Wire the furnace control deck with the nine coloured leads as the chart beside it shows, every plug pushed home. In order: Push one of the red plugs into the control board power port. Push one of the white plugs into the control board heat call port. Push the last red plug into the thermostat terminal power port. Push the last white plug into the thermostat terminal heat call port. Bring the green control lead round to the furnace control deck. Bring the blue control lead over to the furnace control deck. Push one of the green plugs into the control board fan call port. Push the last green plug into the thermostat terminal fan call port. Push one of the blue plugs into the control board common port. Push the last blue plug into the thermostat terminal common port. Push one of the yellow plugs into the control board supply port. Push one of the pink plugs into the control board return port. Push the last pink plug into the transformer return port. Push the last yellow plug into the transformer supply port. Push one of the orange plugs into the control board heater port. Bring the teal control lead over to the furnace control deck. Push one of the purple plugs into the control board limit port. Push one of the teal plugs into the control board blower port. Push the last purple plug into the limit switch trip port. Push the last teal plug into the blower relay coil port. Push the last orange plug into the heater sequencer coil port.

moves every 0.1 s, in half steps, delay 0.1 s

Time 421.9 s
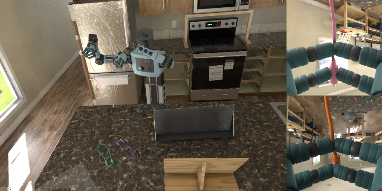C532 R364660676485558420598500482000t519496608i519505608m481504605r481494605e370695756 L429658620429557459550500413000t519505608i519494607m481490607r481510607e534666642

hold
hold
hold
hold
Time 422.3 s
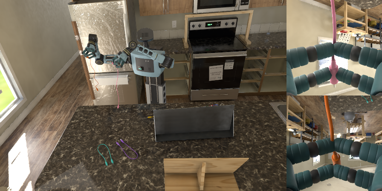C532 R365660676485558420598500482000t519496608i519505608m481504605r481494605e370695756 L429658620429557459550500414000t519505608i519494607m481490607r481510607e534666642

hold
hold
hold
hold
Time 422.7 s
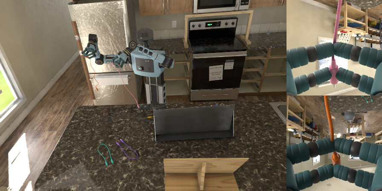C532 R365660676485558420598500482000t519496608i519505608m481504605r481494605e370695756 L429658620429557459550500414000t519505608i519494607m481490607r481510607e534666642

hold
hold
hold
hold
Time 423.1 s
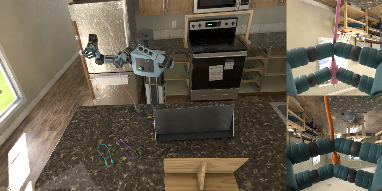C532 R365660676485558420598500482000t519496608i519505608m481504605r481494605e370695756 L429658620429557459550500414000t519505609i519494607m481490607r481510607e534666642

hold
hold
hold
hold
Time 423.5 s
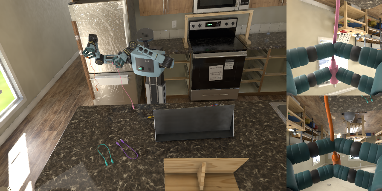C532 R365660676485558420598500482000t519496608i519505608m481504605r481494605e370695756 L429658620429557459550500413000t519505609i519494607m481490607r481510607e534666642

hold
hold
hold
hold
